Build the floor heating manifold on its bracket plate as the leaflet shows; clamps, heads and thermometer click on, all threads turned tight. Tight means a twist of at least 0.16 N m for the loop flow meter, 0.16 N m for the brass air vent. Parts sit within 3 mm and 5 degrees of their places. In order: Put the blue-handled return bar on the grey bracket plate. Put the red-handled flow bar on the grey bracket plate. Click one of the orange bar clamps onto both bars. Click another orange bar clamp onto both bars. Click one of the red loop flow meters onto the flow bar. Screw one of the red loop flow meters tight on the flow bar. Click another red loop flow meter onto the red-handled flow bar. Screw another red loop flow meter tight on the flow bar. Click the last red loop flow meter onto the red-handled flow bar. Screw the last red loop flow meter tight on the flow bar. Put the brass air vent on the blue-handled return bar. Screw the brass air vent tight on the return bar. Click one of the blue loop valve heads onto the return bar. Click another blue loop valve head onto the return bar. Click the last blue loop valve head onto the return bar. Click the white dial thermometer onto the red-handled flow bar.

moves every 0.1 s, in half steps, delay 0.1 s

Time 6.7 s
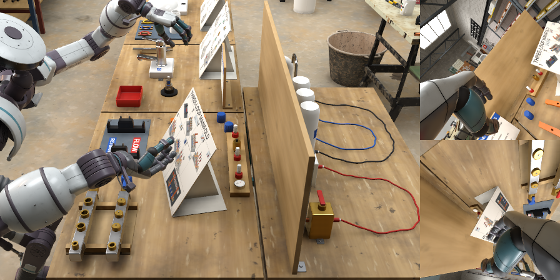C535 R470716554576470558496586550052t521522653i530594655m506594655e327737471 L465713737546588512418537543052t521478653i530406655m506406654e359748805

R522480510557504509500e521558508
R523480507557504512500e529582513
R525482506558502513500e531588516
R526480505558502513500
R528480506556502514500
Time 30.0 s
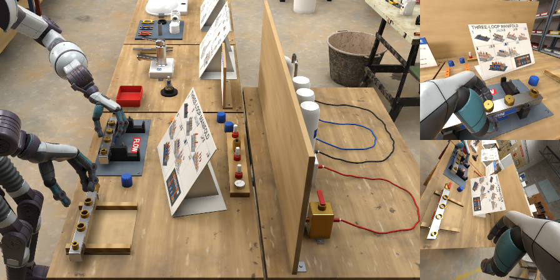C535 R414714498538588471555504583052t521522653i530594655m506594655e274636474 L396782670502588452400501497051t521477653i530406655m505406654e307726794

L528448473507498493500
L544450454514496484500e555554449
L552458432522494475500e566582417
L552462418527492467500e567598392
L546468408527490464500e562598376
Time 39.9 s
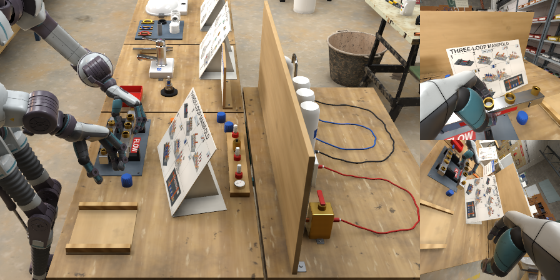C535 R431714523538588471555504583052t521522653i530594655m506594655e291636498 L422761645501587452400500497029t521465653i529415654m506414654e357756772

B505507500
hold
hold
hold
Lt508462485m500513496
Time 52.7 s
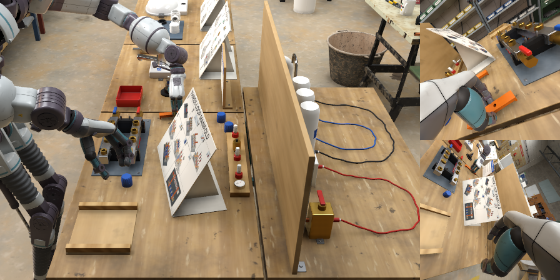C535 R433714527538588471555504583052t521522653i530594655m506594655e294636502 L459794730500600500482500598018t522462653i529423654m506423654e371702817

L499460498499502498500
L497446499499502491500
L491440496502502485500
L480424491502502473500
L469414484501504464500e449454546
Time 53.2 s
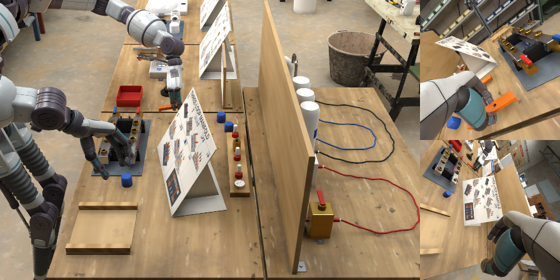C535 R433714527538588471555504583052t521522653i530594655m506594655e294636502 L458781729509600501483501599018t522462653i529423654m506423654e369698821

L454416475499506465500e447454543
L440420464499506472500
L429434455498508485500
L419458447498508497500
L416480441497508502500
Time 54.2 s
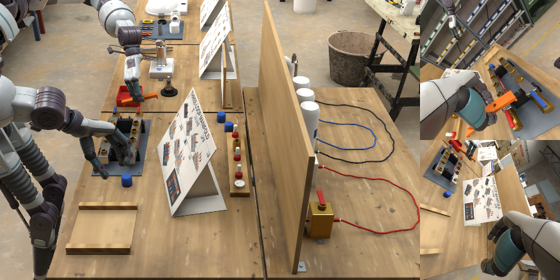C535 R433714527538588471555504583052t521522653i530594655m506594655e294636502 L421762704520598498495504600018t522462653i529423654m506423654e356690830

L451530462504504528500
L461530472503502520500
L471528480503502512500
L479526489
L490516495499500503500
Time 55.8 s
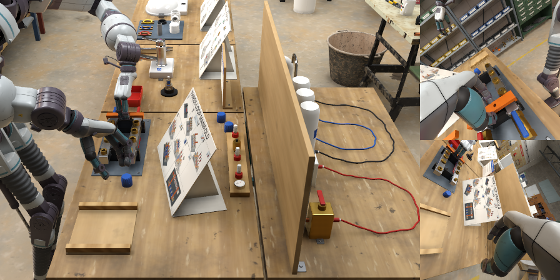C535 R433714527538588471555504583052t521522653i530594655m506594655e294636502 L408776695501600499499501600018t522462653i529423654m506423654e364700823

L501514497
L501514497
L502516499
L502514499
L502518499
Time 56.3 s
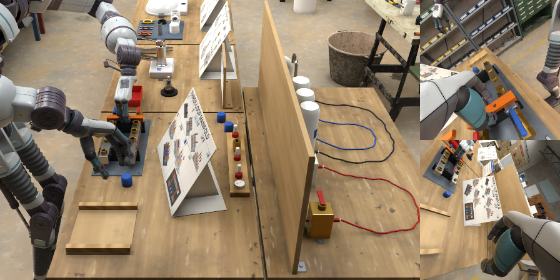C535 R433714527538588471555504583052t521522653i530594655m506594655e294636502 L408779695501600499499501600018t522462653i529424654m506424654e364702822

L502522499
hold
hold
hold
hold
L502510499
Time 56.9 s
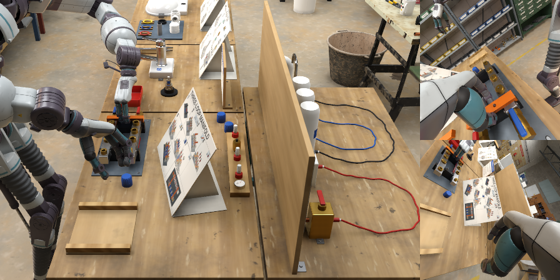C535 R433714527538588471555504583052t521522653i530594655m506594655e294636502 L408780695501600499499501600018t522463653i529425653m506425653e364702822

L502502499
L502498499
L502496499
L502496499
L502496499
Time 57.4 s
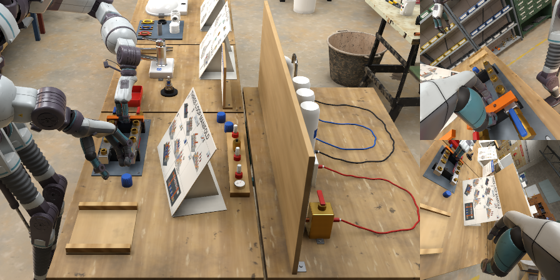C535 R433714527538588471555504583052t521522653i530594655m506594655e294636502 L408779695501600499499501600018t522463653i529424654m506424654e364702822

hold
hold
L500500500
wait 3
L502498499t501481495i500511497m500506498
L502496499500502500500t500492498i500505499m500502499
Lt500501500i500500499m500500499
L502498499502502499500i500500499m500499500
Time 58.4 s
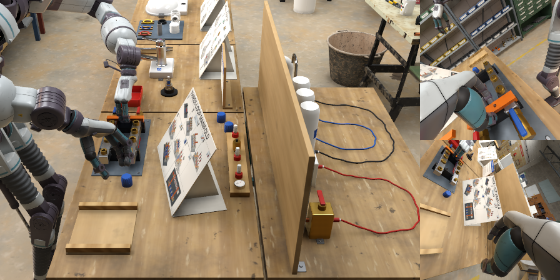C535 R433714527538588471555504583052t521522653i530594655m506594655e294636502 L408779695501600499500501600019t522463653i530424654m506424654e364702822

Li500499500
L500500500500500500500t500500499m500499500
Lt500502500i500498500m500498500
L500498500500498500500t499506500i500494500m500492500
L500482500t499507500i500492500m500491500
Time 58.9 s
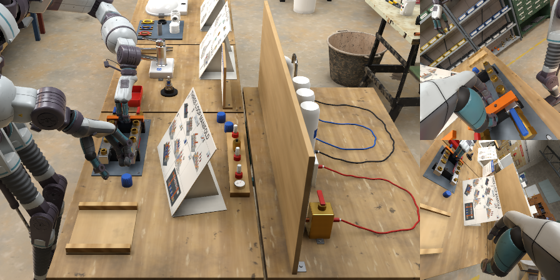C535 R433714527538588471555504583052t521522653i530594655m506594655e294636502 L409779695502600500500500600024t522466653i530422654m506422654e365702822

L501464502t499504500
L508456509500500496500
L520456521498498489500i500498500
L537462536494498480500
L553470547493498469500
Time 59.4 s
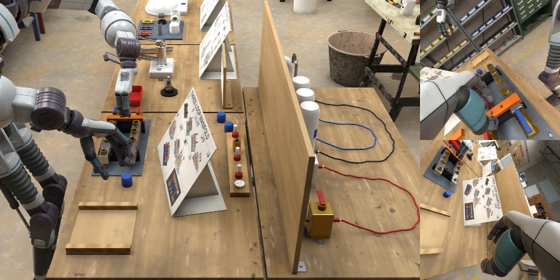C535 R433714527538588471555503583052t521522653i530594655m506594655e294636502 L411770697506600499499501600038t521472653i530414654m506413654e363698824

L569484554494496464500
L579496552497494464500
L589506544500494474500e493490507
L596512532501494483500
L602518519501494490500
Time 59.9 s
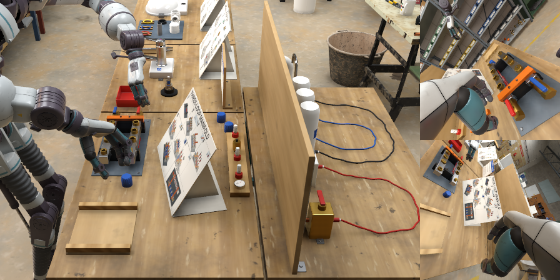C535 R433714527538588471555503583052t521522653i530594655m506594655e294636502 L431766710533594496496505600038t521472653i530413654m506413654e354692830

L601524507500494496500
L601528491497494499500
L596530476496494505500
L592532459499496517500e589530435
L587532446502496529500e605526418
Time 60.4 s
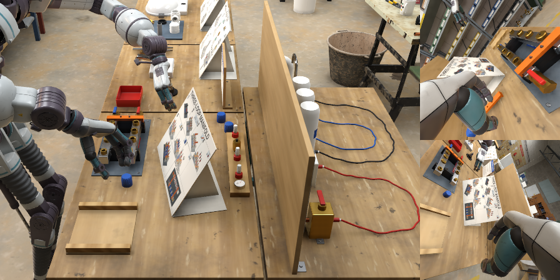C535 R433714527538588471555504583052t521522653i530594655m506594655e294636502 L457773711535594496491507599038t521472653i530413654m506413654e367699822

L574530437503496536500e604524409
L560528437504496537500e593520407
L542522446504496528500e573514421
L529518456503498520500
L518520468502498511500
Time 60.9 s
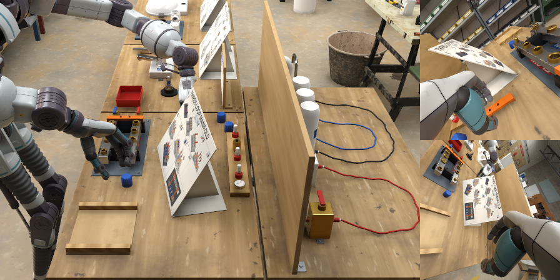C535 R434714526538588471555504583052t521522653i530594655m506594655e294636502 L474781696506600499487502599038t521472653i530413654m506413654e392704799

L513516475
L506512487
L501506494500500500500
hold
hold
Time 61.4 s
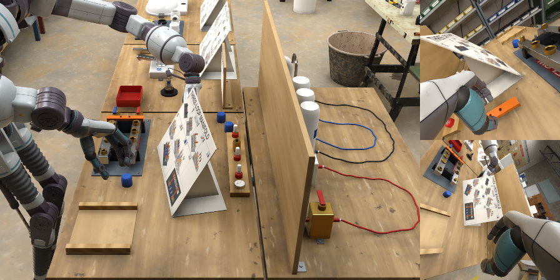C535 R433714527538588471555504583052t521522653i530594655m506594655e294636502 L477785690500600500486500599038t521472653i530413654m506413654e397707792

L498508501
L498516501
L500522500
L500522500500502500500
L500524500
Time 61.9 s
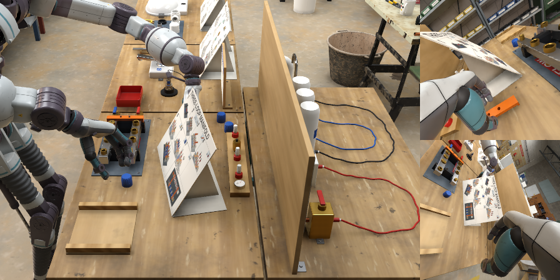C535 R433714527538588471555504583052t521522653i530594655m506594655e294636502 L477787690500600500486500599038t521472653i530413654m506413654e397708792

L500526500
L500524500
L500518500
hold
L500502500
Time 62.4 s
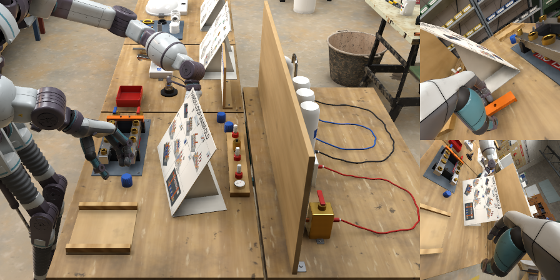C535 R433714527538588471555504583052t521522653i530594655m506594655e294636502 L477793690500600500487500599038t521472653i530413654m506413654e396712790

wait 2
Lt500497500i500502500m500502500
Lt500495500i500503500m500504500
hold
Lt500496500i500503500m500504500
Lt500497500i500503500m500504500
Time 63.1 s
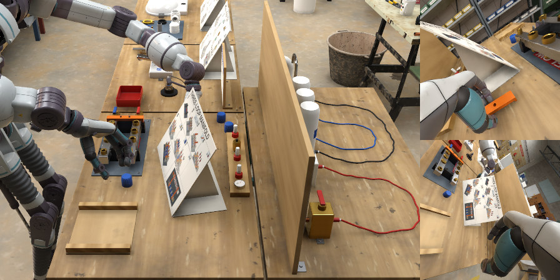C535 R433714527538588471555504583052t521522653i530594655m506594655e294636502 L477794690500600500487500599031t521468653i530415654m506416654e396712790

Lt500497500
Lt500497500i500503500m500504500
Lt500497500m500504500
Lt500496500i500503500m500504500
Lt500501500i500503500m500499500
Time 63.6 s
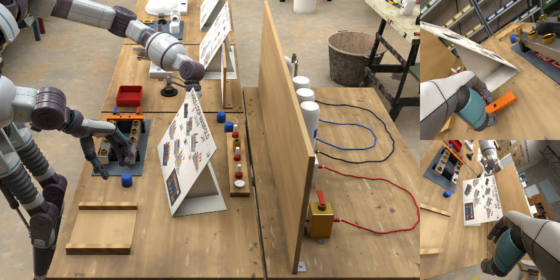C535 R433714527538588471555504583052t521522653i530594655m506594655e294636502 L477794690500600500487500599023t522464653i530420654m506421654e396712790

Li500503501
Lt500499500i500498501m499500500
Lt501490498i500503499m500504499
Lt501482495i500509496m500506498
Lt502477493i500513495m500508497
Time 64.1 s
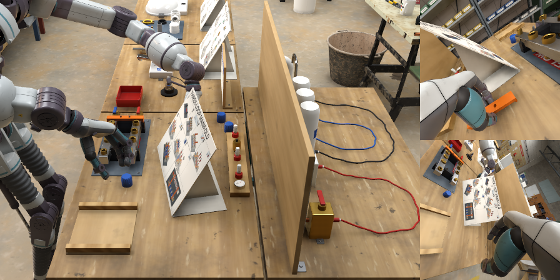C535 R433714527538588471555504583052t521522653i530594655m506594655e294636502 L477794690500600500487500599021t522463653i530421655m506421654e396712790

Lt501479493
hold
Lm501508497
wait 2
L498484504
L494466509e498478520
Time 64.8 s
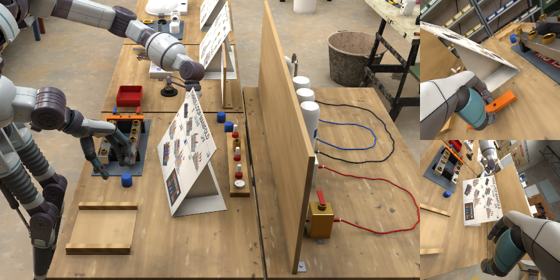C535 R433714527538588471555504583052t521522653i530594655m506594655e294636502 L477793690500600500487500599018t522461653i530422654m506422654e396712790

L487456520500500496500e486472537
L476458534498500489500e469474552
L461452543496500479500
L449444551495500470500
L435440550496500463500
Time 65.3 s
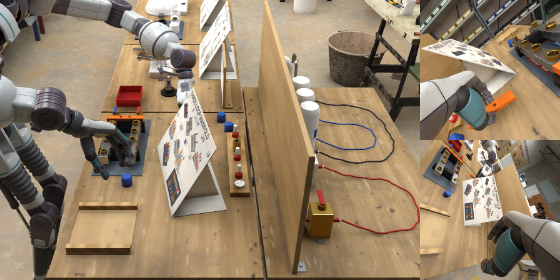C535 R434714527538588471555503583052t521522653i530594655m506594655e294636502 L471781698512599499487503599018t522461653i530422654m506422654e390705802

L427436546496502460500
L420434531497502464500
L416438517496504472500
L414444497498504482500
L414450479497504492500
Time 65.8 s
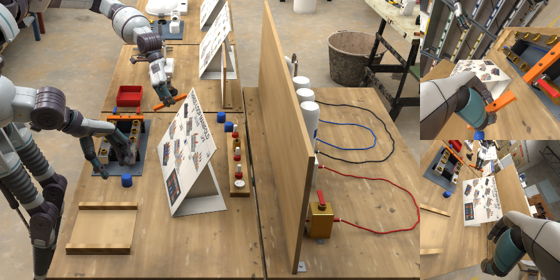C535 R433714527538588471555503583052t521522653i530594655m506594655e294636502 L452764707542590495491510599018t522461653i530422654m506422654e365697824

L417458458496506498500
L422470443496508500500e497500502
L429480431495508503500
L435488423494508506500
L441496417494506509500
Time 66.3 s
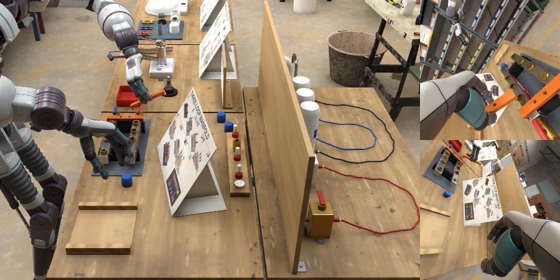C535 R433714527538588471555504583052t521522653i530594655m506594655e294636502 L431755692544589489496514599018t522461653i530422654m506422654e360696827

L447504411494506513500
L452510408498506520500
L458514406503506527500
L464520405510504534500
L471526405513502536500
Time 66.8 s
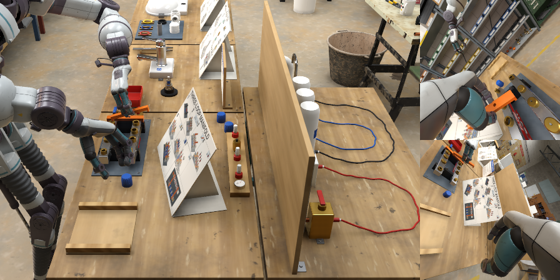C535 R433714527538588471555504583052t521522653i530594655m506594655e294636502 L417757668527595487499514599018t522461653i530422654m506422654e373709813

L477530413514500534500e586530399
L478534424515500528500e569524410
L484534444512500519500e544522428
L489534460506500510500e523522450
L492534476503500505500
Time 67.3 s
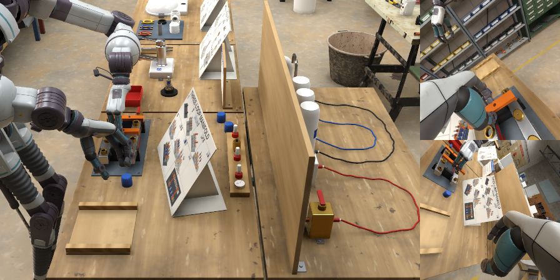C535 R434714526538588471555504583052t521522653i530594655m506594655e294636502 L410766649502600499497501600018t522461653i530422654m506422654e393717789

L496530486
L499518494
hold
L501500502500500500500
hold
hold
